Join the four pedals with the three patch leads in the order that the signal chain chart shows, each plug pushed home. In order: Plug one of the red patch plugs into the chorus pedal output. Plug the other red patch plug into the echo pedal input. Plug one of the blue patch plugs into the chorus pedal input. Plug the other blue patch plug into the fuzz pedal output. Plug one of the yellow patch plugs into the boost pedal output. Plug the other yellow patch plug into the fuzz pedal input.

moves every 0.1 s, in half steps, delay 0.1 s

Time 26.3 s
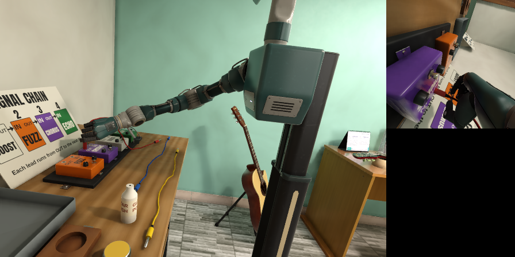C515 R400577453409540505494500400007t517531607i518563607m507543572r490540565l478540557e505534524

R507496495
R522494496
R544492497l501499501
R565480497503498497500
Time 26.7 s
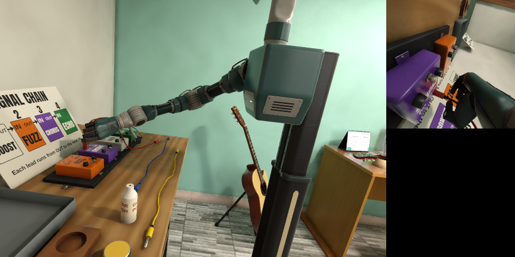C515 R403576452409540505495500400008t517530607i518564608m506544574r490540566l478540559e507534525

R580468495507494493500e527476544
R580452493512486484500e505430551
R575440490519480474500e481386547
R564442505523476469500e473364538
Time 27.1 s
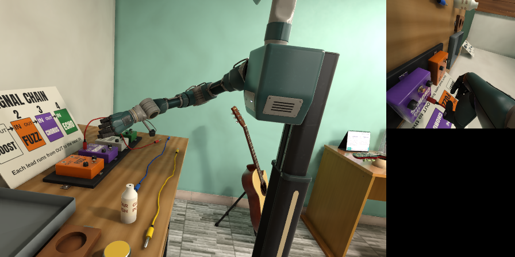C515 R419569451412547501502506400008t517530606i518564608m506544574r490540566l479539560e512529533

R555458523524476468500
R547472543526478466500e500394527
R545484560525476464500e514434524
R547494573527472459500e518462519
